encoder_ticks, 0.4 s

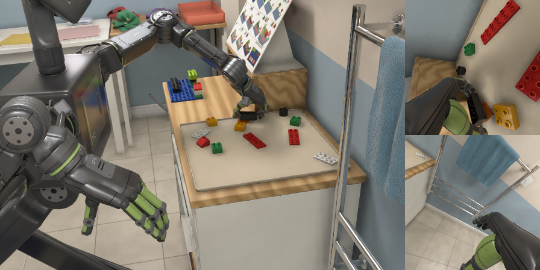R joints 117 115 -68 129 -79 97 -164, 241 -441 242, 0 0 -100, 100 0 0, 96, tips 15 -12 123, 21 106 124, 4 106 125, -13 107 122, -28 104 102. L joints 108 51 -125 97 61 -76 58, 512 384 31, -27 42 -87, -95 -26 17, 78, tips 15 0 124, 24 -93 125, 7 -93 126, -10 -41 66, -21 -39 60. Torso joints 302. Base. Camera 391 -976 679, -3 88 -47, 100 0 -6
3379,3352,1271,3515,1152,3155,180,96,15,-12,123,21,106,124,4,106,125,-13,107,122,-28,104,102,3272,2626,622,3156,2737,1188,2705,78,15,0,124,24,-93,125,7,-93,126,-10,-41,66,-21,-39,60,302,0,0,2048

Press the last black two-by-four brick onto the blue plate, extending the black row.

3379,3352,1271,3515,1152,3154,180,96,15,-12,123,21,106,124,4,106,125,-13,107,122,-28,104,102,3271,2628,622,3156,2737,1189,2704,68,15,-6,124,24,-88,125,7,-89,125,-10,-41,65,-21,-39,59,302,0,0,2048
